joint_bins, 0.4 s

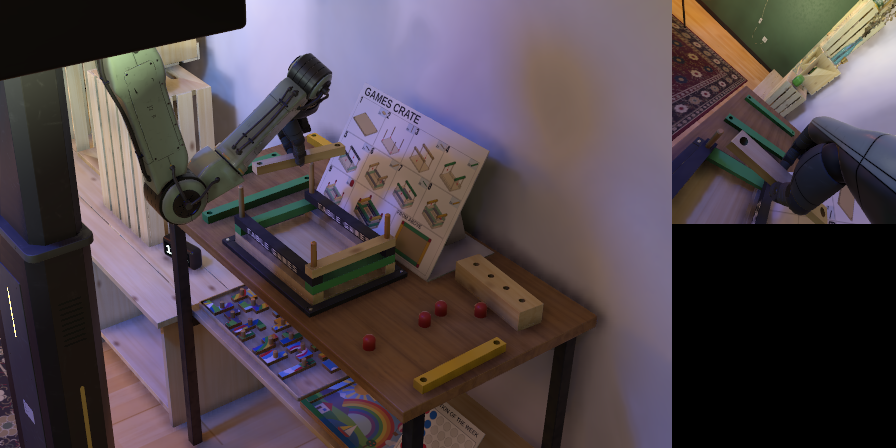R joints 5 6 121 37 -108 -71, 512 82 208, 17 -4 -98, 17 99 -2, 9, tips 20 36 148, 21 75 150, 8 54 76, -13 51 67. Torso joints 773. Base. Camera -658 -1615 1289, 51 68 -52, 80 -60 0

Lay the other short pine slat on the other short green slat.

104 119 131 129 132 123 0 128 128 128 128 128 128 128 128 128 128 128 128 128 128 128 128
